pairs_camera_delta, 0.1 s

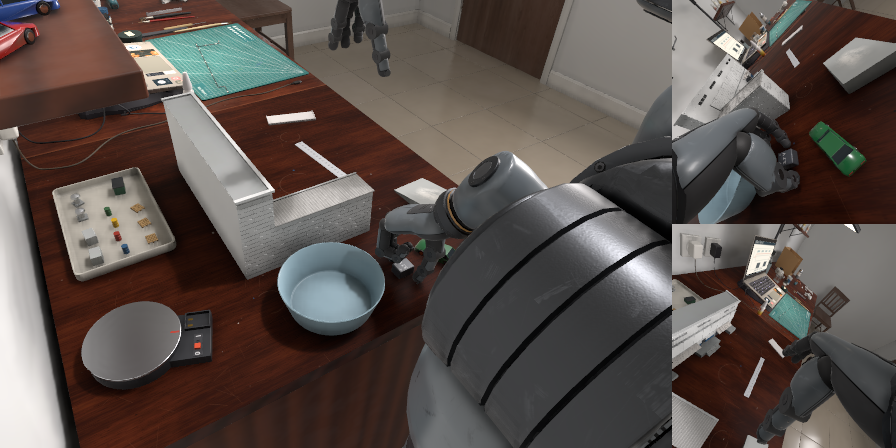R 37 -255 714, -2 75 66, -52 -57 64, 96, tips 17 -13 122, 29 106 124, 6 107 125, -18 107 121. L 103 61 728, -12 80 59, 75 46 -47, 22, tips 17 -20 124, 26 -72 125, 6 -44 75, -13 -40 67. Camera 540, 2 -75 -66

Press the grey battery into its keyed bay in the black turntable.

R: position x=+0 y=+0 z=+0 | L: position x=+0 y=+0 z=+0 rotation rx=-0.3 ry=+0.2 rz=+0.0 grip=-1 thumb thumb_x=+0 thumb_y=+0 thumb_z=-1 index index_x=+0 index_y=+0 index_z=+0 middle middle_x=+0 middle_y=+0 middle_z=+0 ring ring_x=+0 ring_y=+0 ring_z=+1
